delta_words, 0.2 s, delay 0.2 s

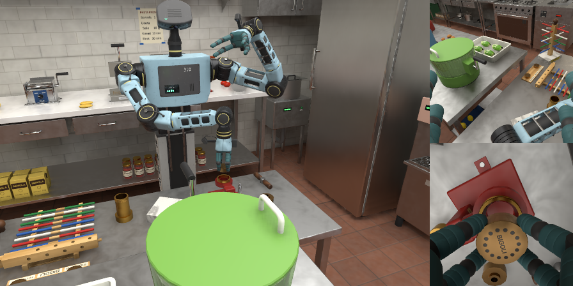R 29 582 1142, 0 100 1, 11 -1 99, 25, tips 19 -20 130, 19 21 130, -19 22 131, -19 -21 131. L 53 113 1194, -48 30 -82, -84 10 53, 112, tips 19 66 131, 19 -66 131, -19 -66 131, -19 66 131. Base. Camera 733, -1 38 92, 100 1 0

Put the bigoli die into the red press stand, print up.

R left 1 down 38 near 1 tipaway 0 close 15t499522490i502464480m502464480r502535481 L right 0 tipaway 0 B500500500
